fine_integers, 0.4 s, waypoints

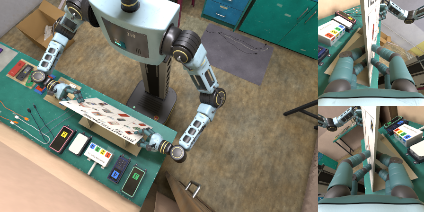R 402 -176 967, 3 95 -30, 87 -18 -47, 0, tips 19 -6 130, 19 7 131, -19 9 131, -19 -5 130. L 411 181 968, -2 -95 -30, -88 -13 46, 0, tips 18 6 130, 19 -8 131, -19 -9 131, -19 5 130. Base. Camera 480 335 1774, -29 -15 -95, -45 89 -1
40221,-17622,96745,-16958,-9592,-7403,0,1850,-640,12988,1857,743,13084,-1857,875,13112,-1857,-509,13019,41055,18061,96766,16612,-10006,7144,0,1847,636,12996,1857,-760,13072,-1857,-856,13093,-1857,537,13001,0,0,0

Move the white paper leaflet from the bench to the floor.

39415,-17580,98835,-16959,-9593,-7411,0,1858,184,12551,1857,-905,12217,-1857,-604,12416,-1857,955,12261,40242,18123,98867,16617,-10003,7147,0,1853,-156,12664,1857,805,12272,-1857,765,12279,-1857,-729,12402,-3,-2,0
